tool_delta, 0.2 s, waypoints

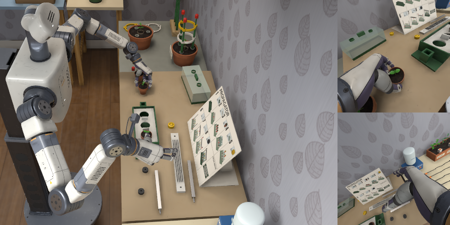R 39 1051 885, 31 57 76, 85 19 -49, 96, tips 15 -12 123, 24 105 124, 6 106 125, -10 40 66, -21 39 60. L -52 1461 1666, -9 89 -44, -98 1 21, 38, tips 15 -11 125, 15 -84 126, 6 -43 74, -10 -40 66, -21 -40 59. Camera 2295, 5 71 70, 100 -7 0

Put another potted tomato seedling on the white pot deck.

R499500500t500500500i499500500m499500500r500500500l500499501 L500500501500500500481t500489499i501511499m500500497r500500497l500500497
